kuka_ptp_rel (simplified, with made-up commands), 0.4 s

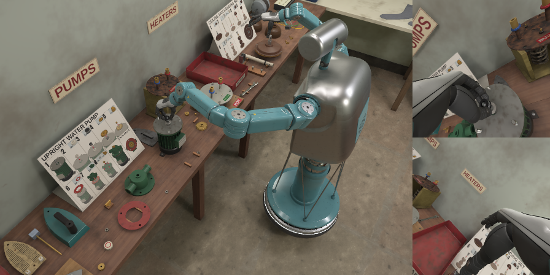R joints 75 62 -28 127 60 -80 38, 542 -270 338, 41 9 -91, 89 19 42, 96, tips 15 -12 123, 21 106 124, 4 106 125. L joints 121 56 -109 75 76 -61 43, 657 441 207, 0 0 -100, -94 -34 0, 15, tips 14 -28 124, 24 -56 125, 7 -59 125. Torso joints 210. Base. Camera -118 1330 1347, 36 -57 -74, -85 -53 0

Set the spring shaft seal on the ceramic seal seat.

L: PTP_REL {A1 -0.22, A2 0.03, A3 -0.02, A4 0.09, A5 -0.15, A6 0.19, A7 0.18}
L: GRIP(0.2)
